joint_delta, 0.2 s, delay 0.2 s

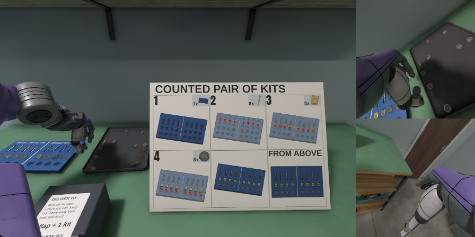R joints -52 63 134 130 106 -79 19, 332 -398 239, 18 0 -98, 98 0 18, 96, tips 15 -12 123, 21 106 124, 4 106 125, -13 107 122. L joints 95 130 -75 123 67 -46 61, 300 582 47, 2 2 -100, -66 -75 -3, 13, tips 17 -27 106, 17 -67 107, 6 -44 74, -10 -40 66. Torso joints 256. Base. Head 45 27. Camera 194 65 369, 63 63 -45, 71 -71 0

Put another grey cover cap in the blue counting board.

R500499498501499502500500t500500500i500500500m500500500r500500500 L497489472503458517534500i500500500m500500500r500500500 T501 B500500500
